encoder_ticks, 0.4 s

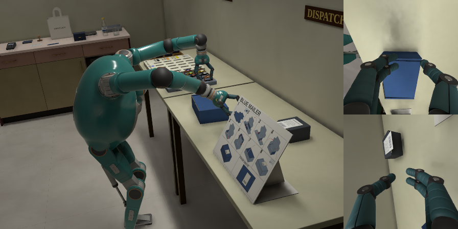R joints 113 67 -109 105 32 -55 -84, 675 -259 133, 84 -13 -53, -54 -6 -84, 22, tips 0 -20 145, 12 19 147, -12 19 147. L joints 99 55 -58 87 93 -103 -121, 532 167 172, 0 -1 -100, 100 7 0, 48, tips 0 52 146, 12 -15 147, -12 -12 147. Torso joints 449. Base. Camera 363 -1896 879, -2 91 -41, 100 -2 -9
3336,2812,806,3241,2411,1424,1088,22,0,-20,145,12,19,147,-12,19,147,3170,2672,1385,3043,3107,873,674,48,0,52,146,12,-15,147,-12,-12,147,449,0,0,2048

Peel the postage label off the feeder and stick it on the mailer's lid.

3243,2773,811,3053,2203,1495,1198,22,0,-20,145,12,19,146,-12,19,147,3173,2671,1385,3042,3109,868,672,38,0,45,146,12,-11,147,-12,-10,146,448,0,0,2048
